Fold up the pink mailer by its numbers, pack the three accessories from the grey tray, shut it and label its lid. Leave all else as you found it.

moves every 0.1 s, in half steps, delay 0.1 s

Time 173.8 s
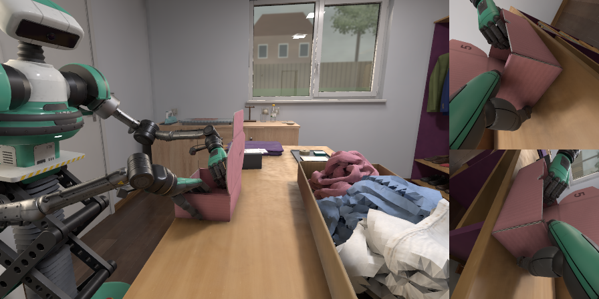C512 R480577402549587500528484595006t515546624i521566624m504568624r488570622l473573609e374555362 L498579463544587478522513597006t517452621i521433624m504432624r488431622l472411609e410538529

L508516506
hold
Rt502516493i500497499r500497499l500498500 Lt499490496i500506499r500502500
R499514502t501506498i500499500m500499500r500499500l500499500 L506516505t500497499i500502500m500501500r500501500
R498512504t500499500i500501500m500501500r500501500l500501500 L504516505t500501500i500499500m500499500r500499500
R499512506500498496500t500499500i500502500m500502500r500502500l500502500 L503516504502500496500t500501500i500498500m500498500l500499500
R498510508500496496500t500499500i500502500m500503500r500502500l500503500 L500514500t500502500i500497500m500498500r500498500l500498499
R496500503t500499499i500503500m500503500r500503500l500503500 L496514498504502497500t500502500i500497500m500497500r500497500l500497499
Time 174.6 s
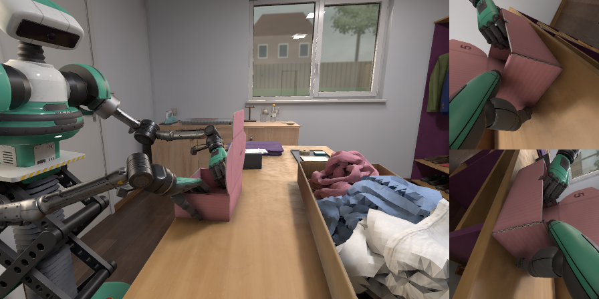C512 R480577402549587501528484595009t515543625i521566624m504569624r488571622l473574609e373556362 L498579463544587479523512597008t517454622i521432624m504431625r487430622l472410609e410538529

R495486497t500494499i500506500m500506500r500506500l500505500 L495514497504502497500t499509500i500493500m500494500r500494500l500494498
R496458495t500481499i500511501m500510501r500509500l500506500 L495510497t498522501i500489501m500494500l500493497
R495432493t500478500m500507501r500506500l499505500 L494504499505500496500t498520502i500489501m500497501r500498500l500496499
R495416493t500485500i500505501m500503501r500501500l499501500 L494488504t499514502i500496501m500500501r500501500l500499500
R492414489502504501500i500500501m500498500r500497500l499498500 L496468507t500506501i500502500m500503500r500503500l500501500
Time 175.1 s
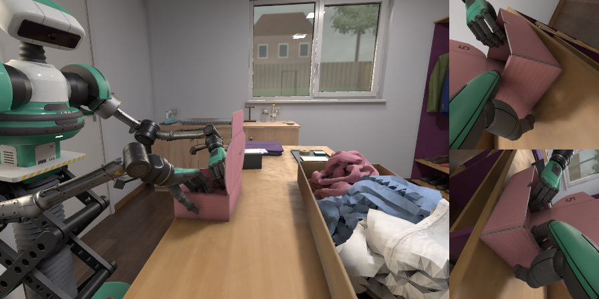C512 R479568402551586501526483595036t515527624i521577625m504579625r488580622l473581609e374554360 L498578462545587480523510597035t515472623i521420625m504424625r487424622l473406607e410538529

R481428468503516508500i500497500m500497500r500496500l500496500 L498440508i500505500m500504500l500503501
R467450441505530516500i500496500m500496500r500495500l500496500 L495420509i500505500l500503501
R458468416507542522500i500496500m500496500r500495500l500496500e471500478 L489416512503496504500t500501500i500505500m500501500l499501500
R450482400507550526500i500496500m500496500l500497500e462502478 L483422525503490511500i500504500l499499500
R448488395509554527500e461498475 L474438552506478519500l499501500
